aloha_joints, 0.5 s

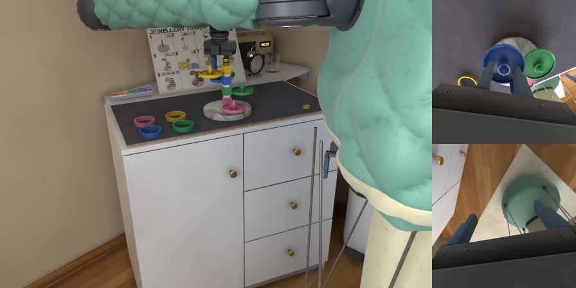R joints 34 42 -79 119 -130 82 -72, 441 -82 656, -14 10 -98, -56 -83 0, 110. L joints 83 49 -93 98 83 -82 17, 806 274 945, 0 0 -100, -54 -84 0, 36. Torso joints 729. Camera -634 472 1329, 90 -11 -42, -13 -99 -3
[1.445, 0.857, -1.629, 1.718, 1.457, -1.425, 0.305, 0.32, 0.596, 0.730, -1.383, 2.081, -2.267, 1.430, -1.250, 1.00, 0.729]

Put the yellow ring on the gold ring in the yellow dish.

[1.473, 0.765, -1.629, 1.709, 1.480, -1.472, 0.351, 0.39, 0.596, 0.730, -1.383, 2.082, -2.267, 1.430, -1.249, 1.00, 0.729]
